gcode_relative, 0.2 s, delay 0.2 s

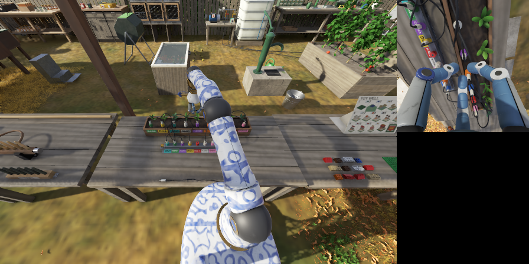R 666 169 238, 1 0 -100, 75 -66 0, 18, tips 0 -16 147, 15 9 146, -15 8 147. Base. Head 0 51. Camera 16 150 825, 63 0 -78, 0 -100 0

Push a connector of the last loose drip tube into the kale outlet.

G91 G1 X-29.9 Y10.3 Z-9.3 A4.0 B1.1 C-4.5 S17.3
